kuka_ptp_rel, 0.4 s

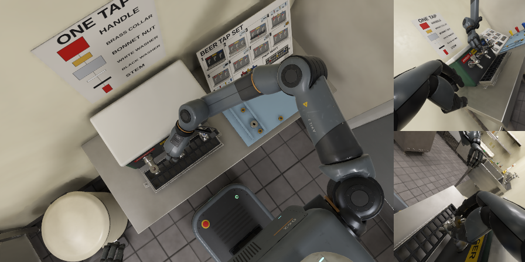R joints 88 42 -126 90 -12 26 76, 468 -4 984, 0 0 -100, -20 98 0, 23, tips 16 27 123, 25 67 125, 6 65 124, -13 40 62. L joints -40 41 9 92 -49 58 69, 331 370 976, 37 -39 -84, -60 59 -54, 22, tips 17 -27 123, 25 -66 124, 6 -66 125, -14 -66 121. Torso joints 843. Base. Camera 316 44 2107, 15 -12 -98, -64 -76 0

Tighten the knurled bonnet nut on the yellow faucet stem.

R: PTP_REL {A1 0.12, A2 3.53, A3 -1.58, A4 19.13, A5 12.37, A6 -44.93, A7 23.85}
R: GRIP(7.3)
R: SET_thumb({thumb_x 0.5, thumb_y 3.2, thumb_z -1.4})
R: SET_index({index_x -0.5, index_y -1.5, index_z -0.9})
R: SET_middle({middle_x 0.0, middle_y -1.4, middle_z -0.8})
R: SET_ring({ring_x -0.1, ring_y 0.5, ring_z -3.1})
L: PTP_REL {A1 0.07, A2 0.03, A3 -0.02, A4 -0.13, A5 0.03, A6 0.05, A7 -0.01}
L: GRIP(22.2)
